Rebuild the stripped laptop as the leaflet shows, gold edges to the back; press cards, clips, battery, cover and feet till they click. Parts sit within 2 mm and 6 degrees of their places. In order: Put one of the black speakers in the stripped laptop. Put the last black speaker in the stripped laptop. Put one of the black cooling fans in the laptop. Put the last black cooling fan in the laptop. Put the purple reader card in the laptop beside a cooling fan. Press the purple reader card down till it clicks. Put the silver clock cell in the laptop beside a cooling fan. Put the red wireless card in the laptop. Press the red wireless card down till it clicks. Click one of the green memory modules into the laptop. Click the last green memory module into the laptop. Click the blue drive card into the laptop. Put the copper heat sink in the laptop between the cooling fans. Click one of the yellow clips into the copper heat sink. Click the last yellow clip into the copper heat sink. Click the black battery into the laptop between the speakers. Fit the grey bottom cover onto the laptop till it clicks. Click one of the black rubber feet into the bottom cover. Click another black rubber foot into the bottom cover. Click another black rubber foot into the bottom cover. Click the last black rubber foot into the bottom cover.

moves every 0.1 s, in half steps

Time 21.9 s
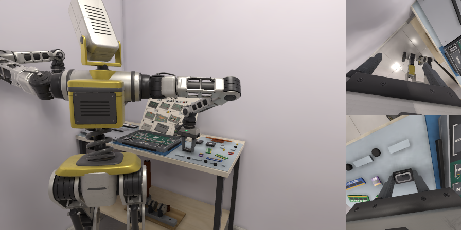C511 R523600512500600500419500558049e558511459 L346532528500600500599500514110e305489470

R498460499500502500500e497502473
R493446502500518500500e496508473
R483442504500538500500
R468450511500554500500
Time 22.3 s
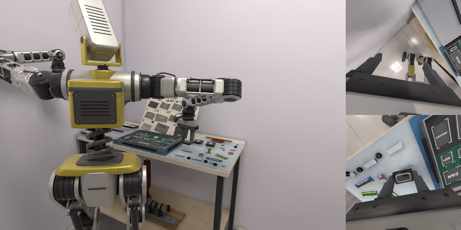C511 R522589513500600501428500569049e558512454 L346532528500600500599500514110e305489470

R453466516497562501500
R446482522497564501500
R443494525500566500500
R439500524500568500500
